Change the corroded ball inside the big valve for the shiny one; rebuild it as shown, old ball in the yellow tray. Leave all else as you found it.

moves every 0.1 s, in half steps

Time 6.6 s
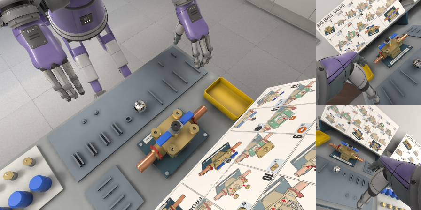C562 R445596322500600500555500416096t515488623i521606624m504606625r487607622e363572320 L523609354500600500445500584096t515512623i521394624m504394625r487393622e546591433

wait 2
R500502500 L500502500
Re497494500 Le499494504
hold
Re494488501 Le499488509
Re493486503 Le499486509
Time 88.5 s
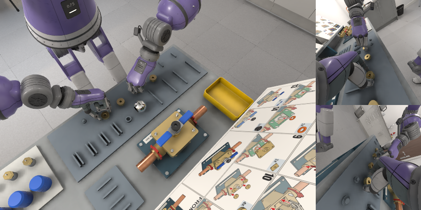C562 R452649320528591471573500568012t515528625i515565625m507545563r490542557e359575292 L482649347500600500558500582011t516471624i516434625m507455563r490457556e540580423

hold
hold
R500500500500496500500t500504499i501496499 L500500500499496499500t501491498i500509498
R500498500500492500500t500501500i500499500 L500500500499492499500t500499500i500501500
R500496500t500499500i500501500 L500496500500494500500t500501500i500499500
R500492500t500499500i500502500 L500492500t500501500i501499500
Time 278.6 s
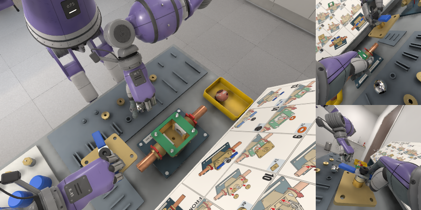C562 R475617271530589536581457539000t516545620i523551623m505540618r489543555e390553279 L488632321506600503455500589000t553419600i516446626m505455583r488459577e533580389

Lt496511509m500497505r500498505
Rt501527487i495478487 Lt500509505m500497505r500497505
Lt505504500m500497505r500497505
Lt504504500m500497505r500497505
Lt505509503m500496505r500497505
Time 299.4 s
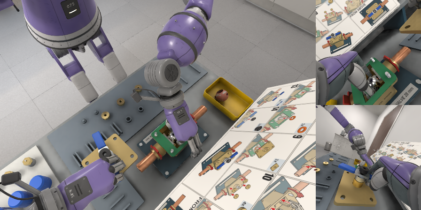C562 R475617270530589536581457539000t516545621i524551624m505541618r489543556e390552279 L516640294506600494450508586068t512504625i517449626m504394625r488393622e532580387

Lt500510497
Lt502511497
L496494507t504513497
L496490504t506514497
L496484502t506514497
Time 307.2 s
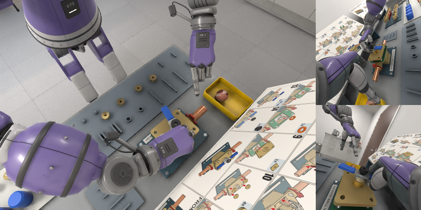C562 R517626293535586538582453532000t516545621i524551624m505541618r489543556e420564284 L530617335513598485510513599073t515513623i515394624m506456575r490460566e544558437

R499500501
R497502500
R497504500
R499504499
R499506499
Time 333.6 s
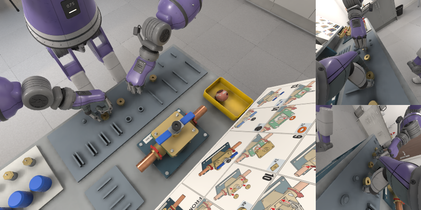C562 R453649320528592471573500568013t515526624i515564626m506544573r490540565e361574291 L481649347500600500558500581012t515472624i516434625m506456574r490460566e541576420

Rt502516495i503483494m500500497r500500497 Lt501483495i502516495m500500497r500500497
Rt501518495i502483494m500500497r500500497 Lm500500497r500500497
Ri502484495m500500497r500500497 Li502516495m500500497r500500497
R500496500m500500497r500500497 L500496500m500500497r500500497
R500492500t502518495m500500497r500500497 L500490500m500500497r500500497
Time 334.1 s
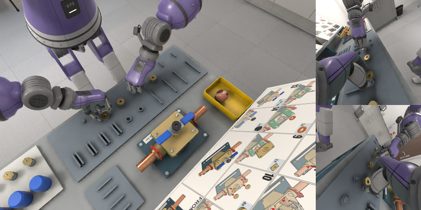C562 R453648320528592471573500568012t514526624i516563625m506544568r490540560e360574291 L481648347500600500558500581011t515471624i515434625m506456568r490460560e541576420

R500486500 L503478500
R500480500m500500497r500501497 L507466495m500500497r500499497
R504466496 L522448485e513458498
R512454489m500500497 L540436474m500500497e514442494
R534450480m500501498r500501499 L557434457500504500500m500499498r500499499
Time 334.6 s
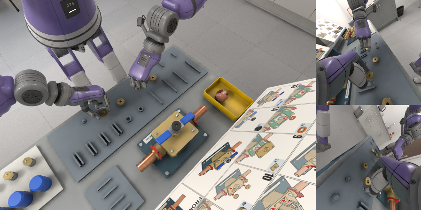C562 R455640318528592471573500568012t515526624i516563625m507544564r490541556e360570290 L487636343500600500559500581011t515471624i515434625m506456564r490459557e544568420

R556450470 L569436444500510500500
R570454464 L576442434500514500500
R575460465 L574452430500516500500m500500499r500499499
R579460463 L577454427500518500500
R579462463 L574456427500518500500
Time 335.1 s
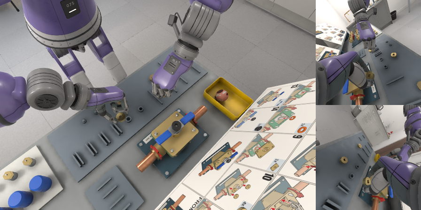C562 R474628309528592471573500568013t515527624i516563625m507545563r490542556e374568284 L507622325500600500569500572011t515471624i515434625m506455563r490457555e545558411

R580468462t503517496r500501500 L571462424500514500500
R580476462499500499500 L568472419500508500500e485498427
R576484461e569490489 L566482414e479500419
R570488464 L563492415e471506415
R555494472500498500500 L546520434e471516431
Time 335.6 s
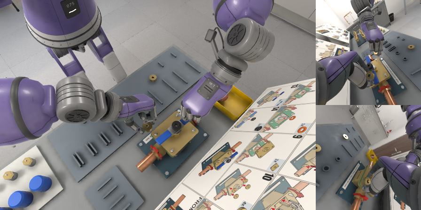C562 R494623299528592471573500568013t516527624i516563625m507545563r490543556e392566280 L524616303500600500573500568011t515471624i515434625m506455563r490457555e540558392

R540500479500494500500 L526542456499494499500
R522506488499484499500 L510544480499482499500
R508512494499474499500 L504534493499470499500
R500514497500462500500 L503522500500456497500
R497510497500454500500 L501510501500446500500
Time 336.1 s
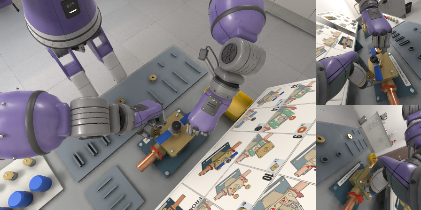C562 R498626296533592478556500583013t516527624i516563625m507545563r490543556e399568281 L527625299500600500554499584011t515471624i515434625m506455563r490457555e538562388

R497506494499448499500 L501504501500442500500e514464526
R497504497500450500500 L500504500500446500500
R499500499500468500500 L499500499499466501500
R500504500500488500500
hold
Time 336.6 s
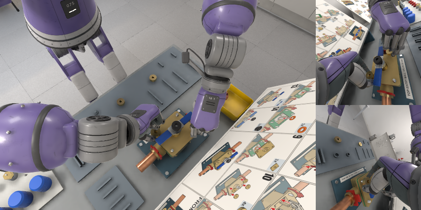C562 R498627296539591488530500595013t516527624i516563625m507545563r490543556e403571282 L527626299500600500525500597011t515471624i515434625m506455563r490457555e540556392

R500498500
L500500500
hold
hold
R500502503 L501502501
L501504501
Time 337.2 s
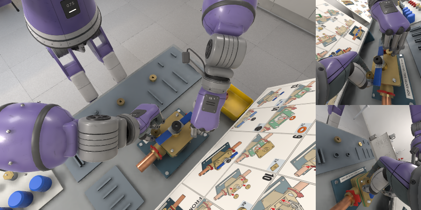C562 R498627296539591488530500595013t516527624i516563625m507545563r490543556e403570282 L527626299500600500525500597011t515471624i515434625m506455563r490457555e540556392

R500506503 L501506501
R501508501 L500508500
R500508500 L500510500
R500506500500504500500 L500508500501504499500
R501504501500530500500 L500506500501524499500
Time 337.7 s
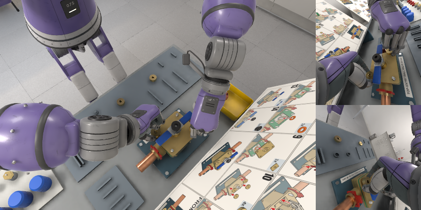C562 R498628297539591488531500595013t516527624i516563625m507545563r490543556e403571282 L527628299500600500526500596011t515471624i515434625m506455563r490457555e540557392

R503504503499560501500 L500502500500546500500
R503504503499572501500 L500500500500556500500
R504502504500568500500e484496497 L500502500500556500500
R504502504501566499500e489532506 L500502500500556500500
R506504503500574500500e497570521 L500502500500560500500
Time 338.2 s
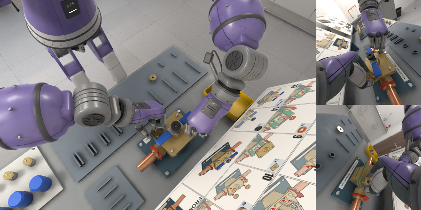C562 R499628297523592467582500557013t515526624i516563625m507545563r490543556e398571281 L527628299500600500571500571011t516471624i515434625m506455563r490457555e536565386

R507502501500588500500 L501502499500568500500
R507498498499568499500 L500498500500552500500
R504494498499534499500 L500492500
R501492499 L500492500t499484495
Rt503519494i502485495
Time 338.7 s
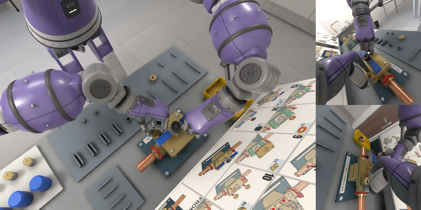C562 R499628297509592461597500522013t516526625i516563625m507545563r490543556e401581285 L527628299500600500588500547011t516471624i515434625m506455563r490457555e529566376

hold
hold
R499500501t500517496i501486496 L500496500t500485496i503514496
R497504500t500507498i501494498 L500500500t500493498i501507498
Rt500499500i501500500 Lt500501500i499500500
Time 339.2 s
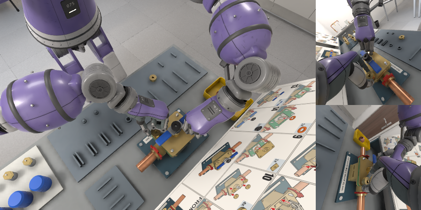C562 R499628297509591460597500523013t517526624i515563625m507545563r490543556e401581285 L527628299500600500588500548012t515471624i516434625m506455563r490457555e529566376

R497502500500496500500i501501500 Lt500501500i499499500
R496504499500472500500t500498500i500501500 L500500500500486500500t500501500i500499500
R493504499501444501500t500498500i500501500 L500502500500472500500t500502500i500498500e524492533
R493502499501432501500t500496500i500503500 L499502501500466500500t500504500i500496500
R490500496500434500500t499492500i500510499m500499505r500498504 L504500501500468500500t500510500i500490500m500501505r500502505
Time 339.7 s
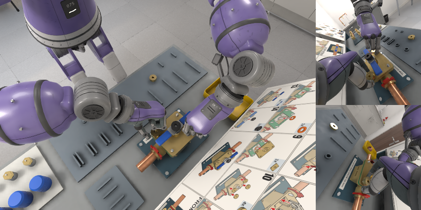C562 R498628297523591467581501558020t517522624i516568626m507545563r490543556e397576283 L527628299500600500577500564019t515476624i515429625m506455563r490457556e533565381

R467498497501458499500t498491500i499514499m500500506r500499505 L530500500500480500500t500511500i500490500m500501506r500503506
R448498499i499510500m500500506r500499505 L554500500m500499507r500502506
R463500488t499497500m500500506r500499505 L536500514m500500506r500500506
R494500473m500499505r500499505 L501500528m500500505
R519500466i500499500r500499504 L482500535r500500503
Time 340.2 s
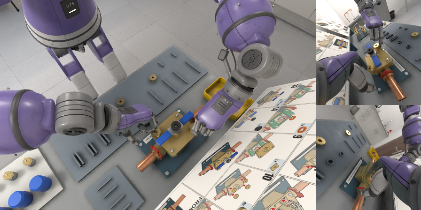C562 R492628294528592471573499569036t515514625i517585626m507544573r490541565e390572282 L533628302500600499573500569036t515486624i512414625m506456573r490460565e535565385

R529500464i499496500 L472502531m500500502
R533502481i498490500 L467502513i504511501
R532502510i499487500 L468502488i504515501e497494492
R516500542i500490500 L484502461i503513500e479498457
R493500553i500498500 L510500447i500503500e467504441
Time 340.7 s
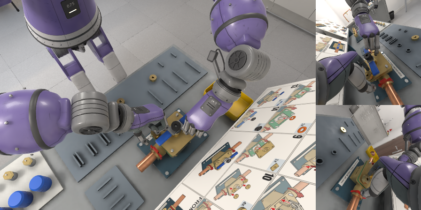C562 R498628296528592471573500568031t515514625i515576625m507544574r490540566e397573282 L527628299500600500573500568030t515486624i517425625m506456574r490460566e536565386

R465500527i500502500 L534498471i499497500e475504459
R449502491i500503500 L547502507
R470498473 L531498528i499497500
R500502467i500501500 L500502535
R521500465i500501500 L482500535
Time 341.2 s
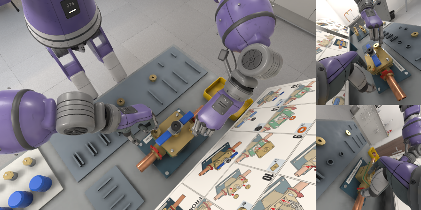C562 R492628294528592471573499569035t515514625i517584626m507544574r490540566e390572282 L533628302501600499573500569036t515486624i512414625m506456574r490460566e535565385

R528500463 L472502531
R534500480i498491500 L465502515i504511500
R532500510i499487500 L467502489i504515500
R515500540i500490500 L485500460i502512499
R493500553i500499500 L508500446i500503500
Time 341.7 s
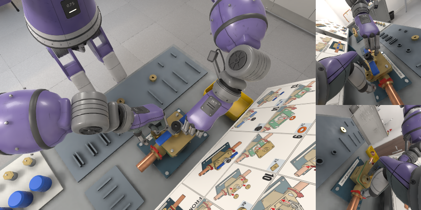C562 R498628295527592471573500568031t515514625i515576625m507544574r490540566e397573282 L527628301500600500573500568031t515486624i516424625m506456574r490460566e536566386

R465500527i500502500 L534500471i499498500e478498459
R449500494i500503500e452486497 L547500507i499496501e498496493
R467500473 L533498529e515496525
R501500466 L500500535e523496543
R521502465 L482502535
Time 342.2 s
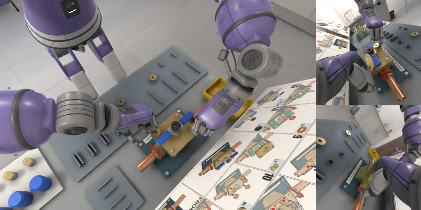C562 R492628294528592471573499569035t515514625i517584626m507544574r490540566e390572282 L533628302501600499573500569036t515486624i512414625m506456574r490460566e535565385

R531500463 L471504533
R534500480i498491500 L465504515i504512500
R532500510i499487500 L468502490i504515500
R515500540i500491500 L485502460i502512499
R491500551i500499500 L508500446i500503500
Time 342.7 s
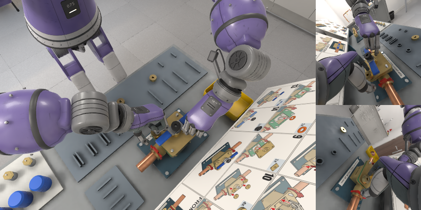C562 R498628296528592471573500568031t515514625i515576625m507544574r490540566e397573282 L527628299500600500573500568031t515486624i516425625m506456574r490460566e536565386

R465500527i501502500 L534500471i499497500
R450500493 L547500507
R470500473i500502500 L531500531
R501500466 L500500535e525490541
R521500465 L482500535
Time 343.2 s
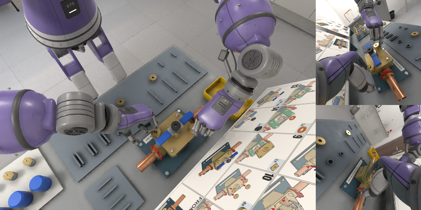C562 R492628294528592471573499569035t515514625i517585626m507544574r490540566e390572282 L533628302501600499573500569036t515486624i512414625m506456574r490460566e535565385

R529500464 L469502531
R533502481i498490500 L464504513i504511501
R532500510i499487500e535498500 L468502490i504514501
R515500540i500490500 L484500461i502512500
R493500553i500499500 L507500447i500503500
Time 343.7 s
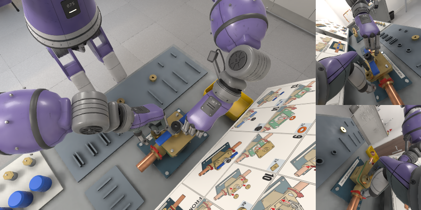C562 R498629297528592471573500568031t515514625i515576625m507544574r490540566e397572282 L527628299500600500573500568031t515486624i516425625m506456574r490460566e536565385

R463502526i501502500 L533502473i499498500
R450500493i501503500 L547500507i499496500
R470500473i500502500 L533498529i499497500
R501500466 L502500534
R521500465 L482502535e525490547
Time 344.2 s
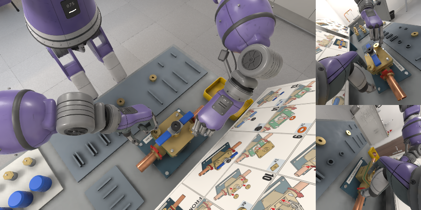C562 R492629294528592471573499569035t515514625i517585626m507544574r490540566e390572282 L533628302501600499573500569036t515486624i512414625m506456574r490460566e535566385

R531500463 L471502533i502504500
R534500483i498490500 L465502515i504511500
R532500510i499487500 L468502488i504515500
R515500540i500491500 L484502461i502513500
R493500553i500499500 L507502447i500504500
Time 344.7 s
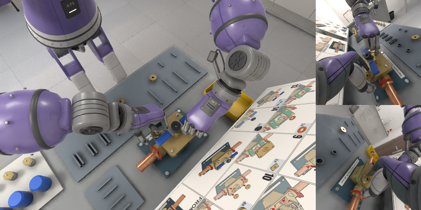C562 R498629296528592471573500568031t515514625i515576625m507544574r490540566e397573282 L527629299500600500573500568030t515486624i516425625m506456574r490460566e536565386

R463500526i500502500e469492499 L534500471i499498500
R449500494 L548498506i499496500
R470500473 L531500528i499496500
R498502466 L503502535
R521500465i501501500 L482500535
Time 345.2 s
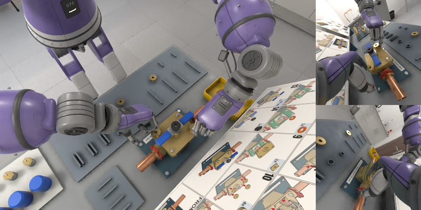C562 R491629295528592471573499568033t515514625i516581625m507544574r490540566e390571282 L534628301500600500573500568034t515486624i513418625m506456574r490460566e535566385

R531498463i499498500 L471502533e523492543
R534500480i498492500 L463502515i504511501e512492519
R534500507i499488500 L466500490i504515501e498496493
R523498529i500490500 L477498471i503513500e486500471
R505498534i500498500 L495500466i500503500e481502464
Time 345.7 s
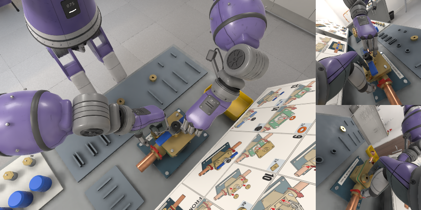C562 R499629295528592471573500568031t515514625i515576625m507544574r490540566e397572282 L526628301500600500573500568031t515486624i517425625m506456574r490460566e536565387

R495498520i500502500 L502498477i499498500
L503500494i499496500
Li499497500
R500500500
hold
hold
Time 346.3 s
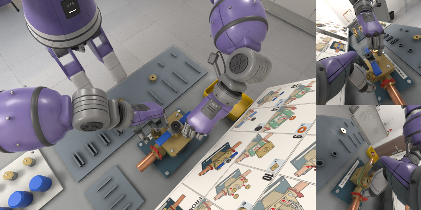C562 R498628296528591471573500568032t515514625i515579625m507544574r490540566e397572282 L527628299500600500573500568032t515486624i515421625m506456574r490460566e535565384

R468500503 L531502498
R444502503 L557502500
R460502488 L537502512
R497500473 L501500528
R519500466 L485502535
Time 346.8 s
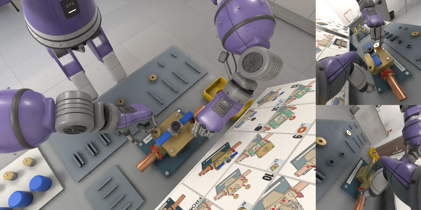C562 R491629295528592471573500568033t515514625i516580625m507544574r490540566e390571282 L533629300500600500573500568033t515486624i514419625m506456574r490460566e535566385

R531500466497500500500 L473502533i502504500
R536500481i498492500e535496497 L463504515i504512500
R532500510i498488500 L467502489i504516500e497494492
R516500539i499490500 L485500460i502513500e479496457
R491500551i500498500 L510498447i501504500
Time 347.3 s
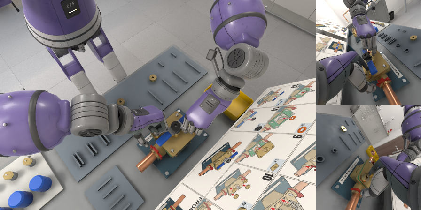C562 R498628295528591470573500569032t515514625i514577625m507544574r490540566e397571281 L527629301500600500573500568031t515486624i516425625m506456574r490460566e536565386

R463504529i501502500 L534502471i499497500
R449500494 L548500506i499495500
R470498473 L531500528
R500500465 L503500535
R521500465 L482500535
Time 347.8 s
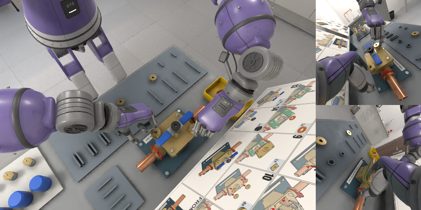C562 R491629295528591471573500569033t515514625i517581625m507544574r490540566e390571281 L534629301500600500573500569034t515486624i513418625m506456574r490460566e535566385

R529500464i498498500 L469502531
R534502483i498492500 L463502515i504511501e510492519
R532500510i499488500 L468502490i504515501
R515500540i500491500 L485500460i502512500
R491500551i500498500 L507502447i500503500
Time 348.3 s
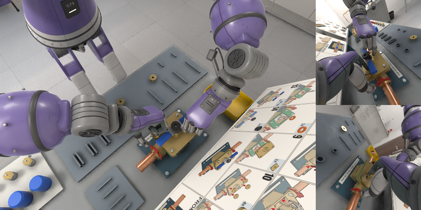C562 R498629293528591470573500569032t515514625i515578625m507544574r490540566e397572282 L527629303500600500573500568032t515486624i516423626m506456574r490460566e536565386

R465500527i500502500 L534500471i499498500
R450500493 L548498506i499496500
R467500473e467486497 L533500529
R498502466e496488496 L503500535
R521502465 L482502535
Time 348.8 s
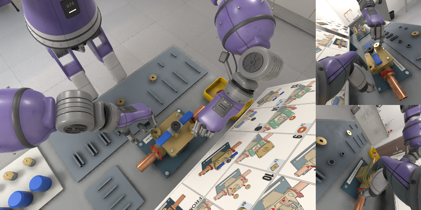C562 R491629295528591470573500569033t515514625i515580625m507544574r490540566e390570281 L534629300500600500573500568033t515486624i514420625m506456574r490460566e535566385

R529500464 L468502533e522492541
R536500481i498491500 L463502515i504511500e510492519
R533500508i499488500 L467502489i504515500e495496490
R515500540i500490500 L485502460i502512500e478502459
R491500551i500499500 L509500449i500503500
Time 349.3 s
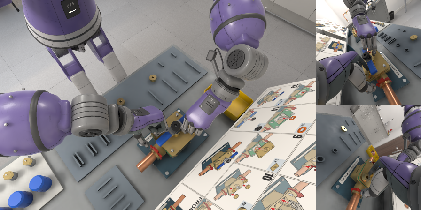C562 R498629295528591470573500569032t515514625i515577625m507544574r490540566e397571281 L527629301500600500573500568031t515486624i516424625m506456574r490460566e536565385

R463500526i500502500 L533498473i499498500
R450500493 L547500507i499496500
R467500473 L534500528
R500500467 L503502535
R521500465 L482500535
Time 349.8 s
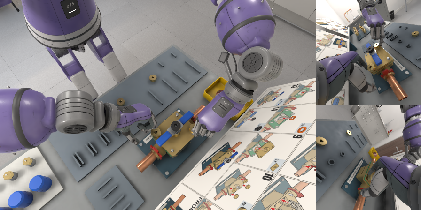C562 R491629295528591470573500569033t515514625i515580625m507544574r490540566e390570281 L534629300500600500573500568033t515486624i515420625m506456574r490460566e535566385

R529500464 L471502533
R536500481 L464502513i504511501e510492519
R533500508i499488500 L467502489i504515501e497494492
R515502540i500490500 L484500461i502513500e479500457
R491502551i500498500 L509502449i500503500e467506441
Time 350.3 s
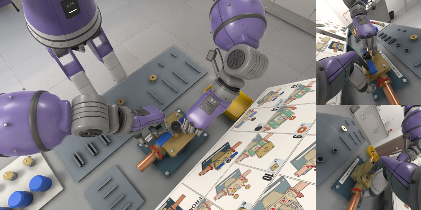C562 R498629293528591470573500569032t515514625i515578625m507544574r490540566e397571281 L527629302500600500573500568032t515486624i516422626m506456574r490460566e536565385

R465500527i501502500 L534500471i499497500e475504459
R450500493 L547500507
R469498472i500502500 L533498529
R498500466 L503502535
R519500466 L482502532
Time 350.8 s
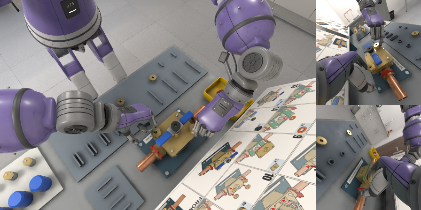C562 R491629295528591470573500569033t515514625i516580625m507544574r490540566e390570281 L534629301500600500573500568033t515486624i514419625m506456574r490460566e535566385

R529500464e527494497 L469502531
R536500481i498491500 L464502516i504510500
R534500510i499487500 L468502490i504514500
R515500540i500490500 L485502460i502512500
R491500551i500498500 L507500447i500503500
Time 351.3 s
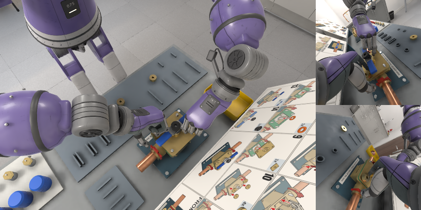C562 R498629293528591470573500569032t515514625i515578625m507544574r490540566e397570281 L527629302500600500573500568032t515486624i516422625m506456574r490460566e536566386

R462502527i500502500 L533500473i499498500
R449500494i500503500 L548500506i499496500e494496492
R470500473 L531500528e514492523
R501500466 L503500535
R521502465 L482502535
